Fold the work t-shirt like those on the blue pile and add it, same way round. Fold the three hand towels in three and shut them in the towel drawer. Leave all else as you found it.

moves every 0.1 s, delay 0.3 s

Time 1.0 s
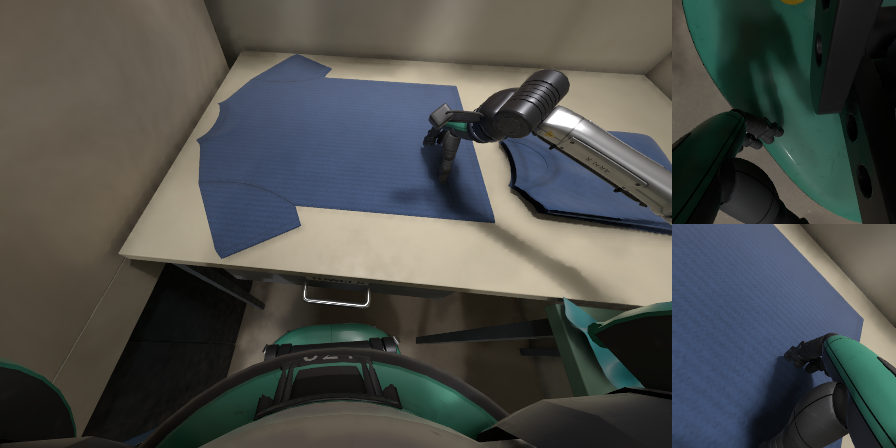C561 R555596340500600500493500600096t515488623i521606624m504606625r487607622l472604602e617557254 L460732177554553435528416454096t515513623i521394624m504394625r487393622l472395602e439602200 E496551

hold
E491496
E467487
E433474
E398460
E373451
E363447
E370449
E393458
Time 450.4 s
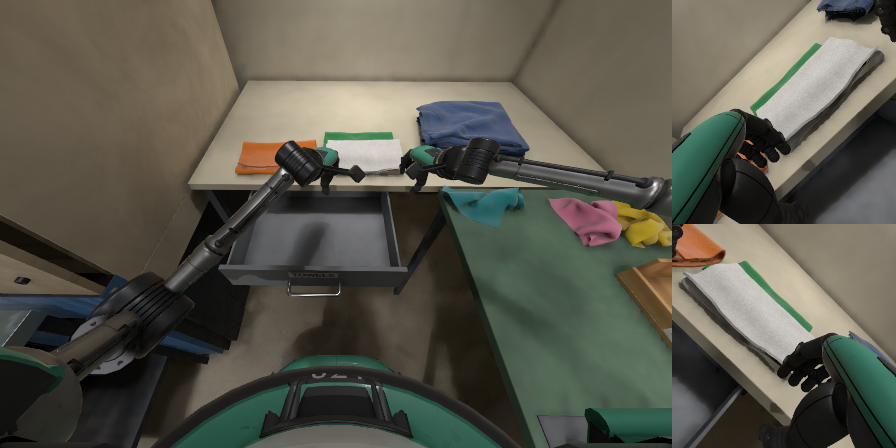C554 R547608360495598521477478595050t515515625i521579625m504579625r487579622l473581609e613543268 L494608359505597522477522405050t515486624i521421625m504421625r487420621l472418609e426591269 E500549

B533498501
B527498500
B521498500
B514499500
B507500500
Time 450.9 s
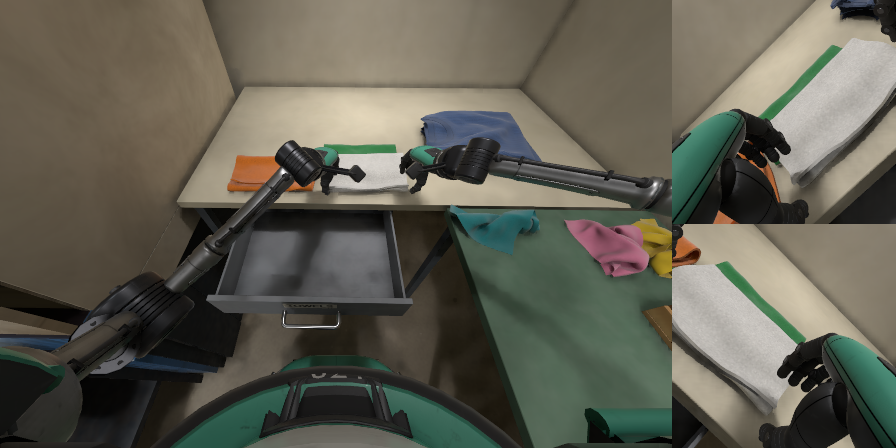C554 R547608360495598521477478595050t515515625i521579625m504579625r487579622l473581609e613543267 L494608359505598522477522405050t515486624i521421625m504421625r487420621l472418609e426591269 E500549

hold
hold
hold
hold
hold
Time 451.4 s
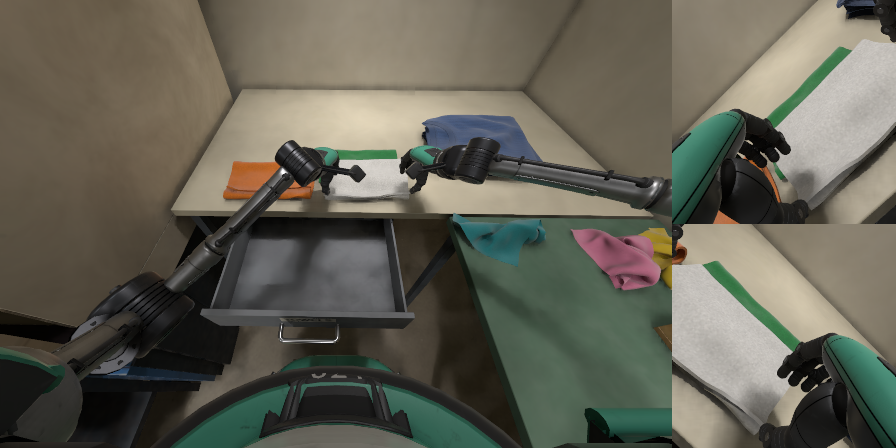C554 R547608360495598521477478595050t515515625i521579625m504579625r487579622l473581609e613543267 L494608359505598522477522405050t515486624i521421625m504421625r487420621l472418609e426591269 E500549

hold
hold
R498503500 L501503500
R497507500 L503507502
R495512501 L505512503
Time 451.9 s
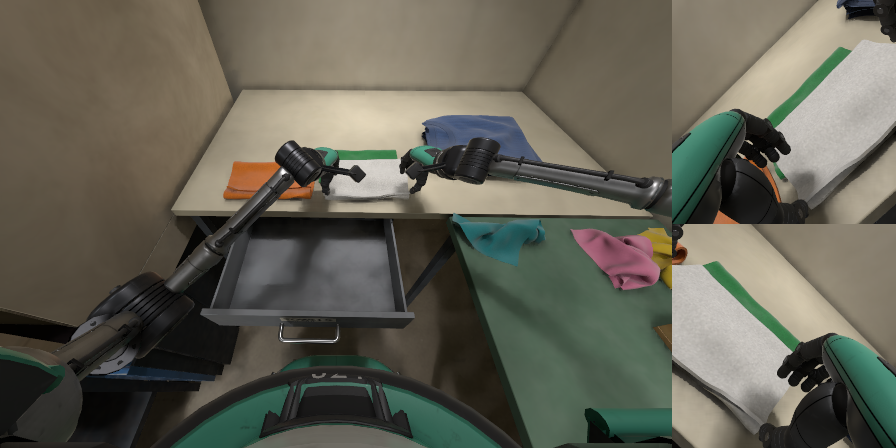C554 R547608360495598521477478595050t515515625i521579625m504579625r487579622l473581609e613543267 L494608359505597522477522405050t515486624i521421625m504421625r487420621l472418609e426591269 E500549

R494515501 L505514504
R494518501 L504517503
R496518501 L503518502
R498518500 L502518501
R499517499 L501517501
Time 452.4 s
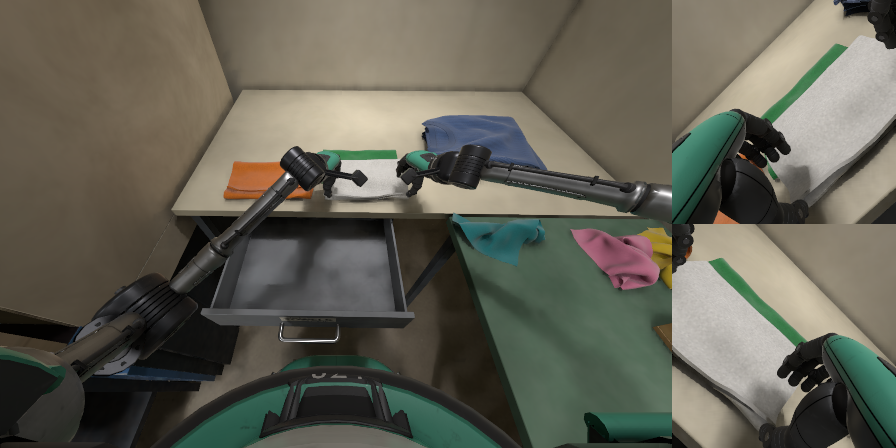C554 R545612360495598521477478595050t515514625i521579625m504579625r487579622l473581609e612545269 L495612360505597522477522405050t515486624i521421625m504421625r487420621l472418609e428592269 E500549

R500514499 L500515500
R500510500 L500510500
R500505500 L500505500
hold
R500503500 L500502500
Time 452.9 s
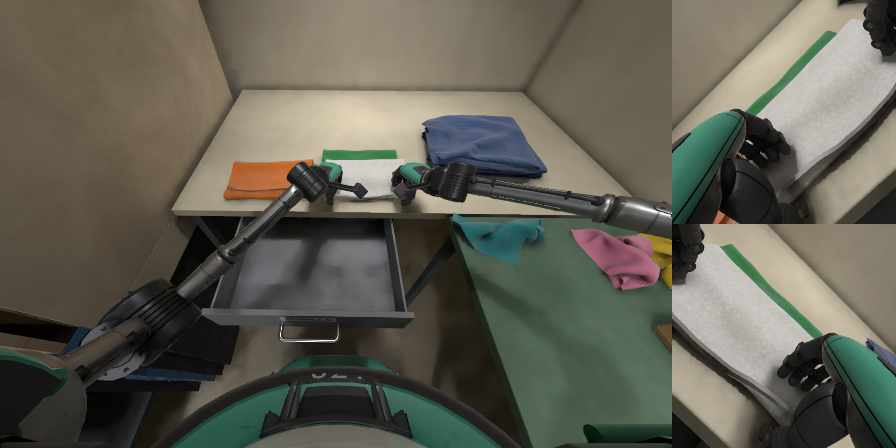C554 R544621360495598521477478595050t515514625i521579625m504579625r487579622l473581609e610550270 L496621361505597522477522405050t515486624i521421625m504421625r487420621l472418609e429594267 E500549

Rt500499500
R500503500501500500500t500503500i500497500m500497500r500497500l500498500 Lt500497500i500503500m500503500r500503500l500503500
R500503501502500500500t500504500i500498500m500499500r500494500l500494500 L500502501501500499500t500496500i500502500m500501500r500506500l500506500
R500503503503500501500t501512499i500495500m500497500 L500502503503500499500t501488499i500506500m500503500
R499503504504500501500t502521496i499490499m500495499r500496500l500496500 L500502504504500499500t502479496i500511498m500505499r500504500l500504500
R499502504505500501500t502523495i499488498m500493498r500497500l500497500 L501502504504500499500t502477495i500512498m500507499r500503500l500503500
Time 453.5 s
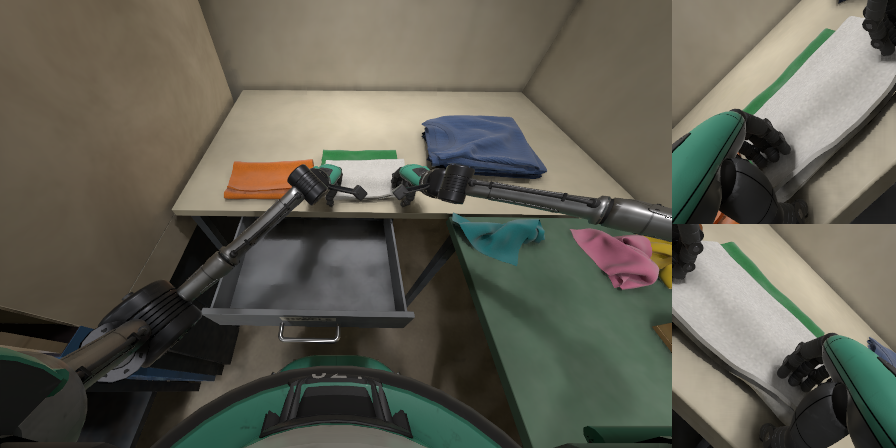C554 R544622361495597522477478595049t515515624i521579625m504579625r487579622l473581609e609550271 L496622361505597522477522405049t515485624i521421625m504421625r487421621l472419609e429594267 E500549

R499501504505500501500t502524493i499485497m500490498r500495500l500495500 L501500503505500499500t502476492i500515496m500510498r500505500l500505500
R500500502505500501500t502520493i500486497m500490498r500494500l499494500 L501499502506500499500t502481493i500513497m500510498r500506500l500506500
R500499502505500501500i500488497m501491498r500494500l499494500 L501499502505500499500t501486495i500511497m501509498r500506500l500506500
R500500503504500501500t501511495i500489497m501493499r500494500l500494500 L501500503504500499500i499511498m501507499r500505500l500505500
R499500504t501512495i500488497m500494500r500495500l500494500 L501500504502500499500t501487495i499512497m500507499r500505500l500505500
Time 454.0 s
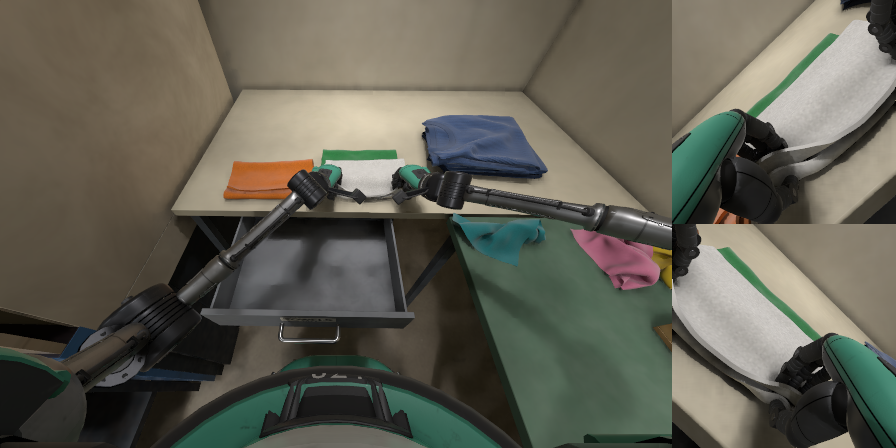C554 R543623362493596528477471593012t517541619i520565624m504570624r487571622l473573609e609553269 L496623362507596528477529407011t517459619i521435623m504430624r487429621l472427609e429595265 E500549

R499499504i500487497r500496500 L501499504t501486494i499514496m500507498r500504500l500504500
Rt500512495m500495499r500496500l500497500 Lt501486494i500513496m500507498r500504500l500504500
Rt500509497i499489497r500496500l500497500 Lt500489496i500512497m500506499r500503500l500503500
R500500500t499505499i500492498m500496500l500497500 Lt500493497i500510497m500505499
Rt500511496i500488496m500494499r500498500l500497500 Lt501485493i500515495m500508497r500502500l500502500
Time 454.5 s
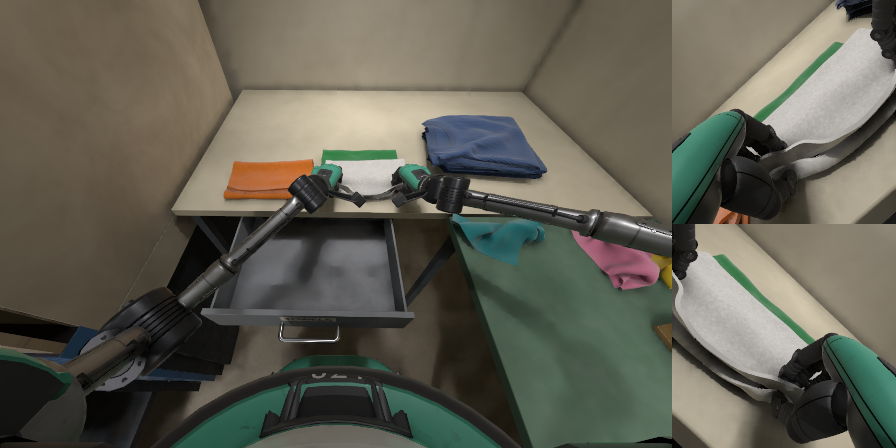C554 R543622364492594533478466591002t518545619i521562624m504562624r487562622l472564609e609555269 L497622364508594533478534409004t517456620i520437624m504436624r487437621l472435609e429595265 E500549

Rt500512495i500487496r500498500 Lt501484493r500502500l500502500
Rt501518492i499484495m500492497r500498500l500498500 Lt501482492i499516495m501508497
Rt501519491i499483494 Lm501508497r500502500
Rr500498500l500498500 Lt501481491i499517494m501509497l500501500
Rt501520490i499482493m501492496 Lr500502500
Lt501480491m500509497l500501500
Rr501498500l500499500 Lt501480490i499517493m500510496r500502500l500501500
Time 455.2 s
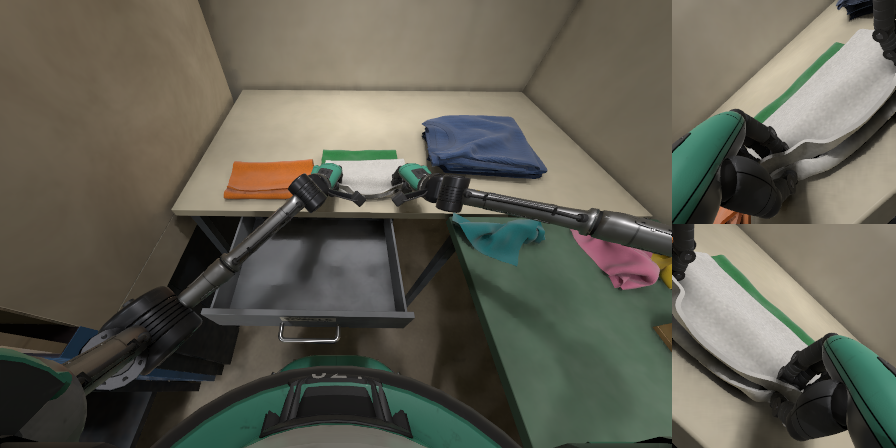C554 R543622364492594533478466591001t518544621i521562625m503560625r487557622l472558609e609555269 L497622365508594533478534409004t517456621i521438625m504438625r487442622l472440609e429595265 E500549

Rm501491497 Li499518493l500501500
Ri499481493 Lt501479490l500501500
Rt501520490
Rm500491496
Rt501521490l500499500 Lr500502499l500501500
hold
hold
Rt501521489i499480492r500499499
Rm501490496
R500501501 L500501501i498519493
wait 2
Lm501511496
hold
R500499501 L499499500
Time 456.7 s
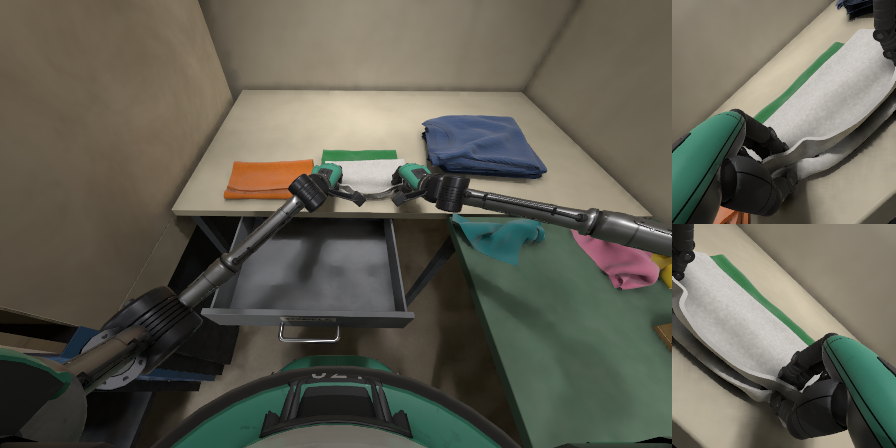C554 R543622364492594533478466591001t518545621i521562626m505559625r488554621l473556609e609555269 L497622365508594533478534409003t517456621i520438626m504439626r487444622l472443609e429595265 E500549

R500495502 L499495501t502478489
R500489502e501492502 L500489502
R499481504e502488502 L500481503l500501500
R499475506e502487503 L500475504i500520493r501501500
R499474508e501486504 L500473507
R500475510499500500500 L500475509498500500500r500501500
R500474512498500500500 L500474512498500501500m500511495r500501500
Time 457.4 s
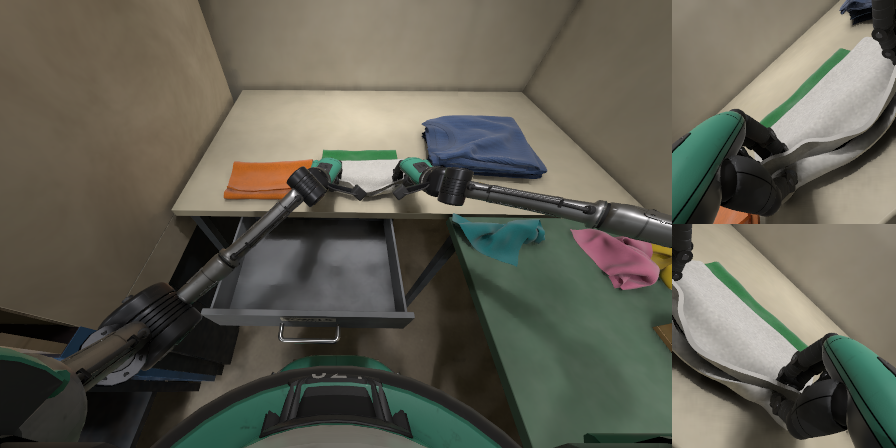C554 R543617366492594533478466591001t518545621i521562626m505559626r488554621l473556609e609552270 L497617366508594533478534409003t517456621i520438626m504439626r487445621l472444609e429594266 E500549

R500475512497500499500 L500475513497500501500i500520492
R499474511 L500475511r500501500
R499474508498500500500 L499474508498500500500
R498473504497500500500r500499500l500499500 L499473504498500501500l501501500
R498472501497500499500 L498472501497500501500t501477488e500486513
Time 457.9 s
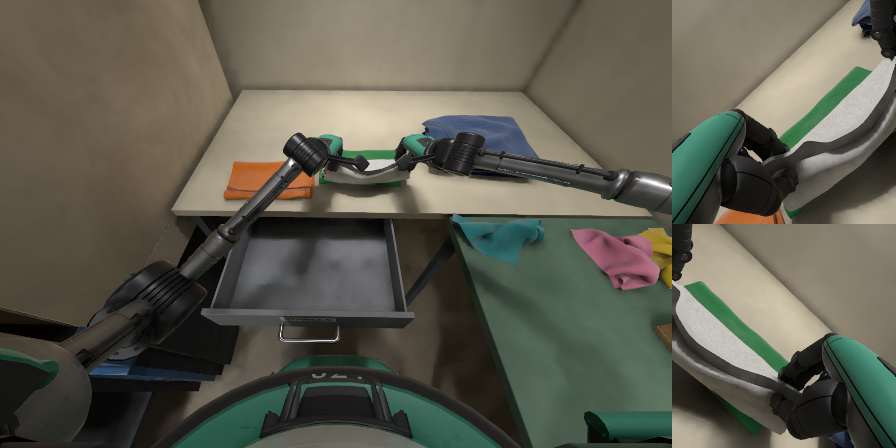C554 R543604371493595530478469592001t518545621i521562626m505559626r488554621l473556609e609545273 L497604371508595530478531408003t518457622i521439626m504439626r488446622l472444609e431589273 E500549

R497472499497500499500 L497472499497500501500
R496473497t501522489 L495473498497500501500
R496478497498500500500 L497478497
R497484497 L498484497499500500500
R498492498 L499492498499500500500
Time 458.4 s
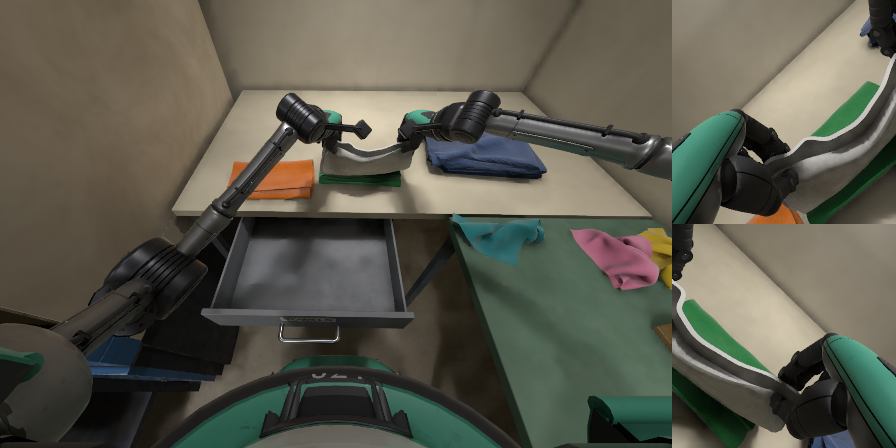C554 R542591372494596526477473594001t518545621i521562626m505559625r488553621l473555609e608539274 L496591372506596526477527406003t518457622i522439626m504439626r487446622l473445609e432583280 E500549

hold
R500499500
Re500495500
hold
hold
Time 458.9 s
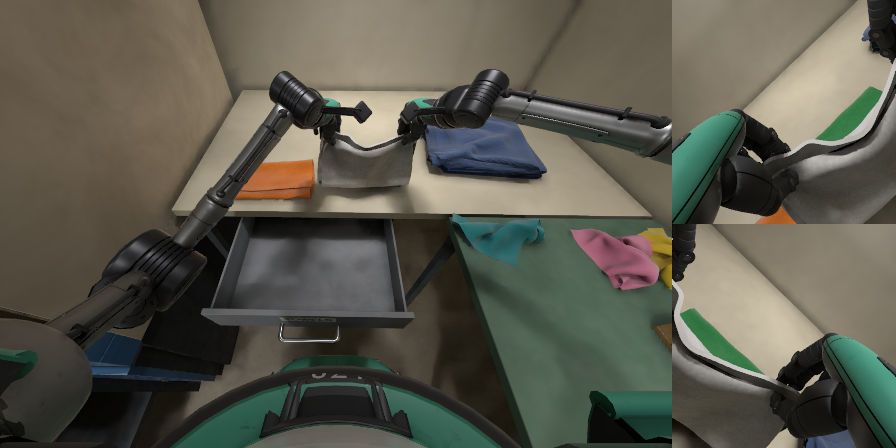C554 R541585371494597525477475594001t518545621i521562626m505559626r488553621l473555609e608536274 L495585371506597524477525406003t518457622i522439626m504439626r487446622l473445609e432581282 E500549

hold
hold
hold
hold
hold
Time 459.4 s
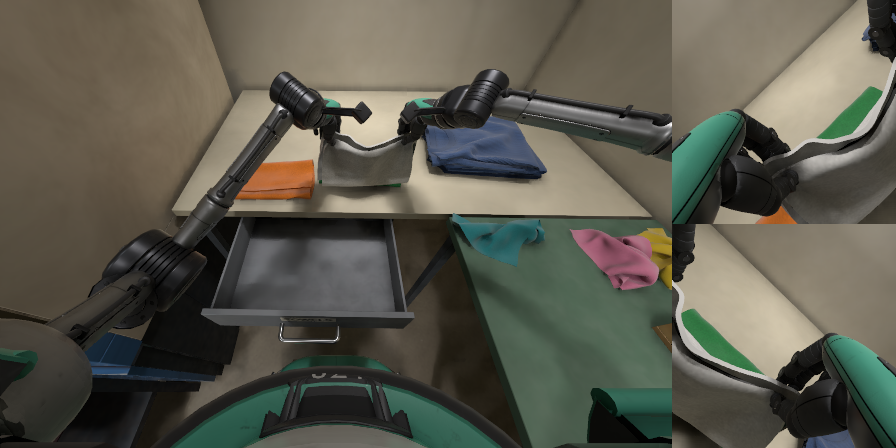C554 R541585371494597525477475594001t518545621i521562626m505559626r488553621l473555609e608535275 L495585371506597524477525406003t518457622i522439626m504439626r487446622l473445609e432581282 E500549

hold
hold
hold
hold
hold
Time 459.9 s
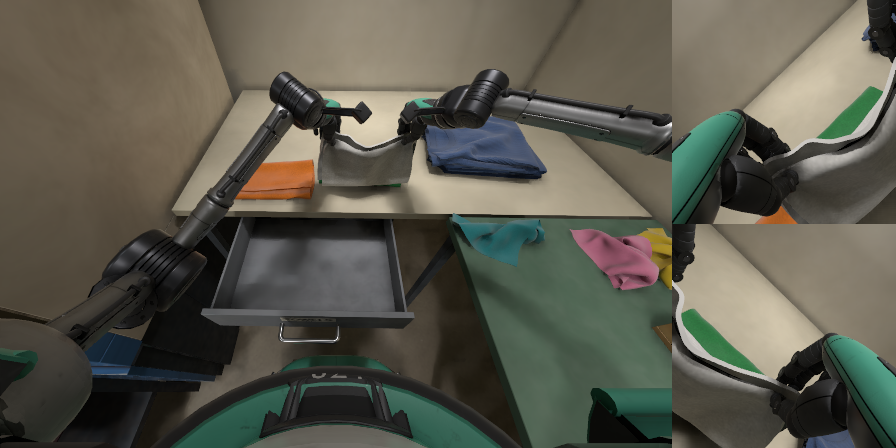C554 R541585371494597525477475594001t518545621i521562626m505559626r488553621l473555609e608535275 L495585371506597524477525406003t518457622i522439626m504439626r487446622l473445609e432581282 E500549

R498500495 L496499494
R495499488 L493499488
R491499480 L488499480
R488499475 L485499475
R486500473 L482500472
R485500473 L482500473
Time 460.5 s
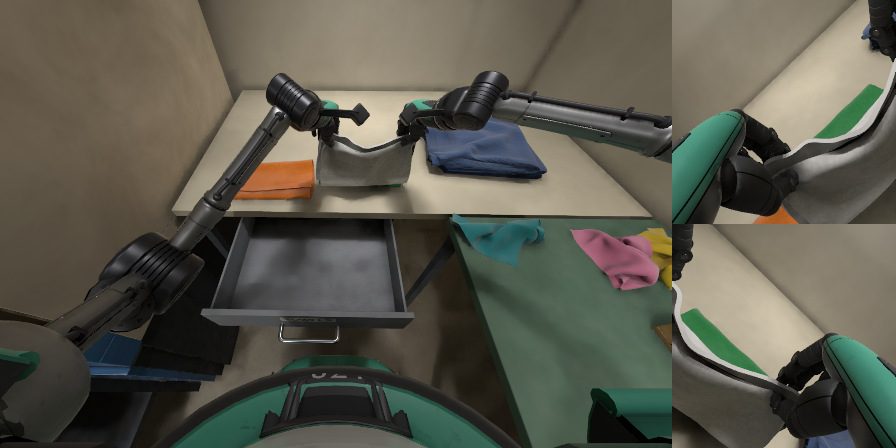C554 R540585369494597525477475594001t518545621i521562626m505559626r488553621l473555609e609535274 L494585369506597524477525406003t518457622i522439626m504439626r487446622l473445609e430582280 E500549

R484501474 L481500474
R483501475 L481501475
R481502476 L480503475
R480504476e496499505 L479505476
R479508477 L478508478
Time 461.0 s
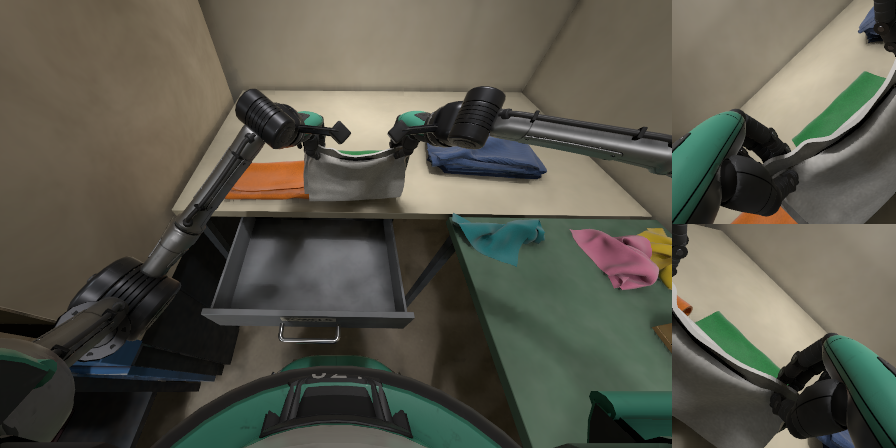C554 R533585356494597525477474594001t518545621i521562626m505559626r488553621l473555609e611536271 L485585356506597525477526406003t518457622i522439626m504439626r487446622l473445609e421587272 E500549

R479511479 L478511479e475502477
R479513481 L479513481
R479515482 L480515482
R482519484499500499500 L483519483
R485523486 L486522486
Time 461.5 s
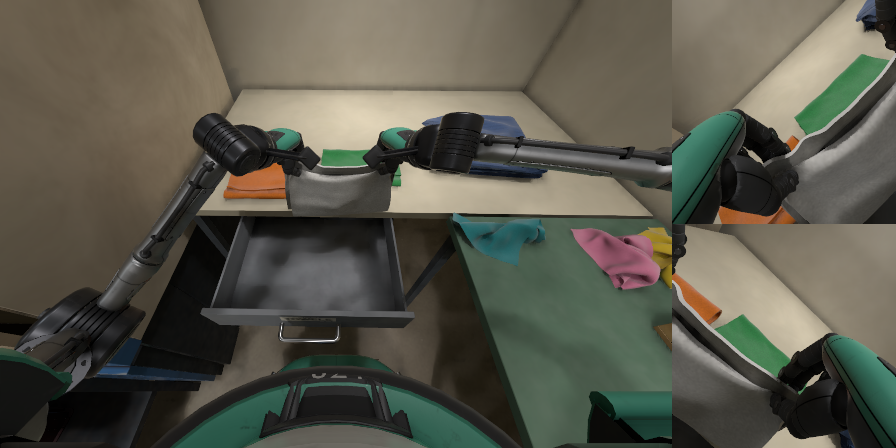C554 R523588344494597525477474594001t518545621i521562626m505559626r488553621l473555609e609537273 L475588344506597524477525406003t518457622i522439626m504439626r487446622l473445609e409589261 E500549

R491527490 L491527491
R497530495 L496530495
R500532498 L500532498
R501533499e498512500 L501532499
R501532499e496511501 L500532499
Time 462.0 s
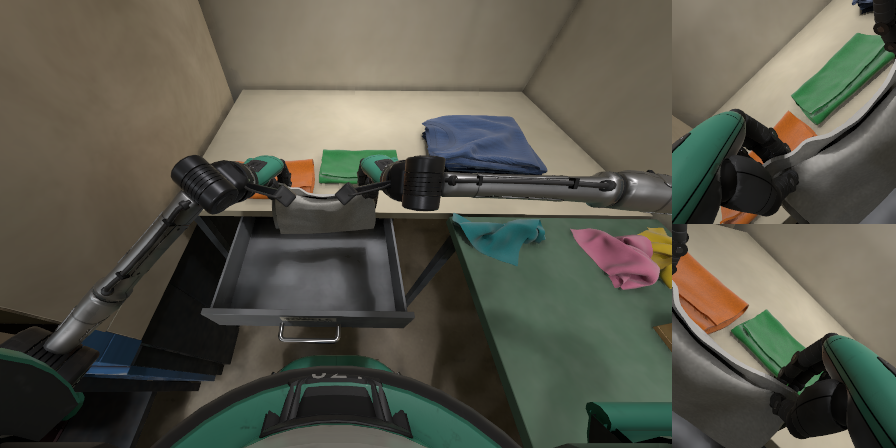C554 R515599336495597524477475594001t518545621i521562626m505559626r488553621l473555609e605543278 L467598336506597524477525406003t518457622i522439626m504439626r487446622l473445609e400590248 E500549

R500531499 L500531499
R500531498 L500531498
R501531497 L500531497
R501530492501500500500 L500530492501500500500
R500529487502500501500e498515496 L500529487502500500500
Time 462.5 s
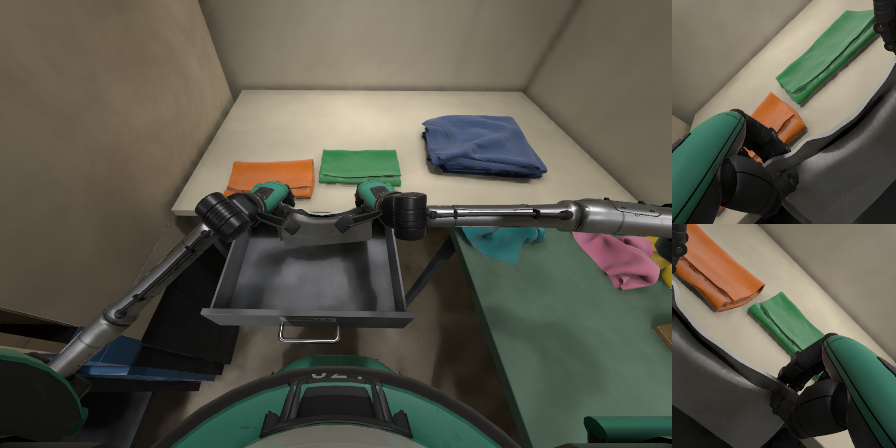C554 R514615336495597524477476594001t518545621i521562626m505559626r488553621l473555609e603550278 L466615336506597524477525406003t518457622i522439626m504439626r487446622l473445609e400592241 E500549

R500527483502500501500e498514495 L500527483
R500525481502500500500e499514494 L500525481501500500500
R500524479e499514494 L500523480
R500524479499500500500e498513495 L500524479
R500523479498500500500 L500523479499500500500
